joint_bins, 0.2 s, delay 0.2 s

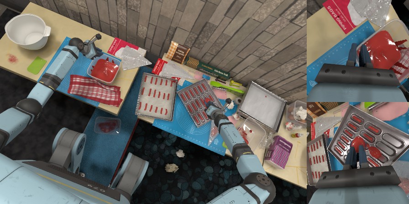R joints 71 49 -117 67 -7 2 -59, 718 -471 106, 67 26 -69, 11 -96 -26, 10. L joints 31 12 -11 60 44 -63 130, 751 280 100, 43 -44 -79, -72 -69 0, 11. Torso joints 7. Camera 244 -109 1164, 31 -3 -95, 36 -92 15

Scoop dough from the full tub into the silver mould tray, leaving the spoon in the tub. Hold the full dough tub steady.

119 127 143 145 119 108 106 21 128 128 128 128 128 128 128 27 127
